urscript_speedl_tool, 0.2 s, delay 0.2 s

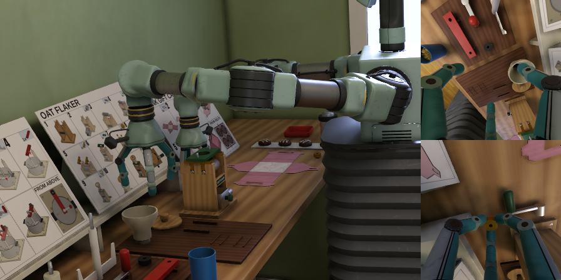R -101 610 1989, 0 100 0, 38 0 -93, 20, tips 0 -18 146, 15 8 146, -16 10 146. L -183 471 1505, 0 100 1, -94 0 33, 105, tips 0 61 147, 53 -30 146, -52 -30 146. Base. Camera 670, -2 25 97, 100 9 0

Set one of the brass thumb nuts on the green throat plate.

speedl(in_tool([-0.015, 0.056, -0.214, -0.01, -0.02, -1.33]), a=5) # right
rq_move(246) # right
set_thumb([0.000, 0.000, 0.000]) # right
set_index([0.000, 0.000, 0.000]) # right
set_middle([0.000, 0.000, 0.000]) # right
speedl(in_tool([0.000, 0.000, 0.000, 0.00, 0.00, 0.00]), a=5) # left
rq_move(65) # left
set_thumb([0.000, 0.000, 0.000]) # left
set_index([0.000, 0.000, 0.000]) # left
set_middle([0.000, 0.000, 0.000]) # left
set_base([0.000, 0.000, 0.00])
